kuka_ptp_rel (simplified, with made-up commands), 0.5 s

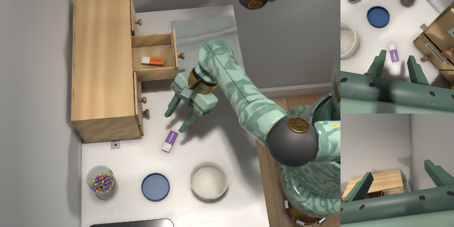R joints 70 1 5 131 57 -147 -129, 553 -284 421, 97 -8 -22, -7 -100 6, 110. L joints 111 6 -114 84 -144 102 86, 609 73 97, 50 37 -78, 59 -81 0, 46. Torso joints 257. Camera 617 507 1119, 1 -41 -91, -100 8 -4

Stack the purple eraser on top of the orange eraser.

R: PTP_REL {A1 -0.41, A2 0.22, A3 -0.17, A4 0.07, A5 -0.21, A6 0.50, A7 -0.08}
L: PTP_REL {A1 -3.53, A2 -0.61, A3 -1.59, A4 -3.54, A5 -1.32, A6 -2.07, A7 2.49}
SET_torso({t1 1.4})
